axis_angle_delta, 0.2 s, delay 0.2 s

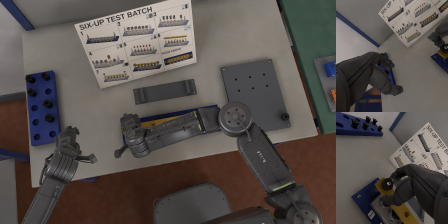R 498 159 95, 0 0 -100, 99 15 0, 41, tips 13 12 104, 20 66 105, 5 65 105, -8 35 53, -18 33 48. L 483 331 185, 0 0 -100, -100 0 0, 52, tips 12 -7 104, 20 -71 105, 5 -72 105, -9 -34 55, -18 -33 50. Base. Camera 246 88 1170, 24 -7 -97, -30 -95 0

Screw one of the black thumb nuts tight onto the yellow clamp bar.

right position: 0.1 0.2 0.0; rotation: 0.00 0.00 1.00 45.0; gripper: 3.9; thumb: -0.1 0.2 0.0; index: 0.0 -0.1 0.0; middle: 0.0 0.0 0.0; ring: 0.0 0.0 0.2; little: 0.0 0.0 0.1
left position: 0.1 0.0 0.0; gripper: 5.2; thumb: 0.0 0.0 0.0; index: 0.0 0.0 0.0; middle: 0.0 0.0 0.0; ring: 0.0 0.0 0.0; little: 0.0 0.0 0.0
base: 0.0 0.0 0.0
